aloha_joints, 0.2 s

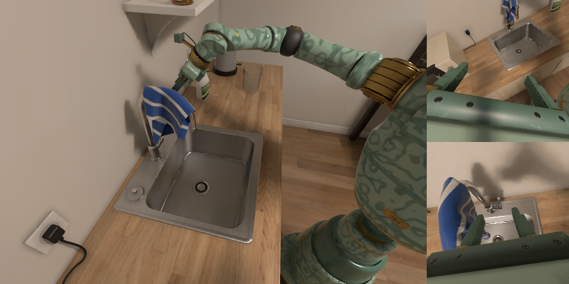R joints 123 82 -113 82 -136 80 20, 488 -668 1239, 49 -42 -77, -64 -76 1, 53. L joints 91 45 -46 133 -115 86 -23, 360 55 1390, 41 -73 -55, -89 -19 -41, 110. Torso joints 452. Camera 708 -55 1605, -37 -60 -71, -86 51 1
[1.586, 0.787, -0.809, 2.315, -1.999, 1.499, -0.402, 1.00, 2.155, 1.438, -1.973, 1.435, -2.379, 1.391, 0.351, 0.48, 0.452]

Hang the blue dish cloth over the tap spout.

[1.586, 0.788, -0.808, 2.316, -1.998, 1.499, -0.402, 1.00, 2.171, 1.484, -1.964, 1.508, -2.420, 1.433, 0.355, 0.52, 0.452]
